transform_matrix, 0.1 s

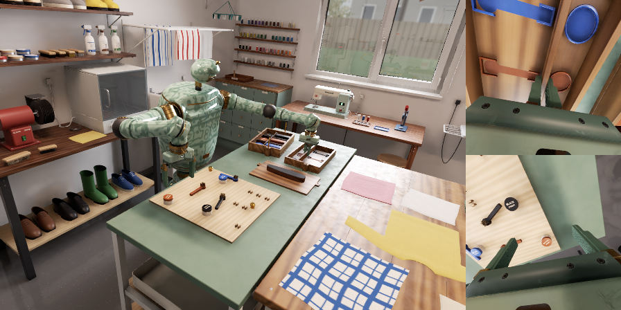R 432 -527 174, 1 0 -100, -21 -98 0, 110. L 631 389 29, 1 0 -100, -100 0 -1, 9. Base. Camera 1129 -1267 757, -48 77 -42, 83 55 7
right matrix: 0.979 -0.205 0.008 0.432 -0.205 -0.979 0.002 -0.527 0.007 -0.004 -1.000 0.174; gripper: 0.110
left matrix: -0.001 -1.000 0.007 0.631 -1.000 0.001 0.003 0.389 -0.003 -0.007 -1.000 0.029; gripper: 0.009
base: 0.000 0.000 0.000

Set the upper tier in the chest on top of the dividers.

right matrix: 0.979 -0.205 0.007 0.432 -0.205 -0.979 0.002 -0.527 0.007 -0.004 -1.000 0.174
left matrix: 0.000 -1.000 0.008 0.631 -1.000 0.000 0.003 0.389 -0.003 -0.008 -1.000 0.029; gripper: 0.000
